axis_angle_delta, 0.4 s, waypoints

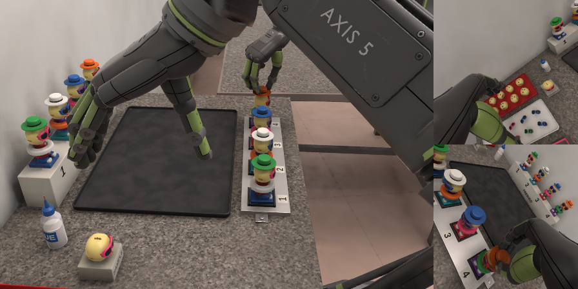R 355 -270 118, 1 -3 -100, 86 50 -1, 18, tips 15 31 124, 23 63 125, 6 64 125, -10 43 56, -22 42 51. L 498 307 302, 0 0 -100, -100 0 0, 96, tips 15 12 123, 21 -106 124, 4 -106 125, -13 -107 122, -28 -104 102. Base. Camera 398 653 530, 7 -84 -54, -100 -8 0

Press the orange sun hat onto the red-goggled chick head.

right position: 0.0 0.0 -0.4; gripper: 0.3; thumb: 0.1 1.2 -0.3; index: -0.1 -0.6 -0.2; middle: 0.0 -0.5 -0.2; ring: 0.0 0.0 0.0; little: 0.0 0.0 0.0
left position: 0.0 0.0 0.0; rotation: -0.96 0.28 0.02 0.1
base: 0.0 0.0 0.0
